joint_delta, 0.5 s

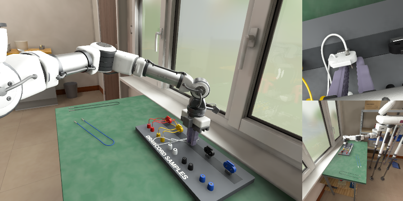R joints -38 93 105 86 -95 -76 -40, 803 -36 48, -1 1 -100, -12 -99 0, 14. Torso joints 647. Base. Camera 320 -412 452, 55 75 -37, 81 -58 3

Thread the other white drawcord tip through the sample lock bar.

R498500500504502501498486 B500500500
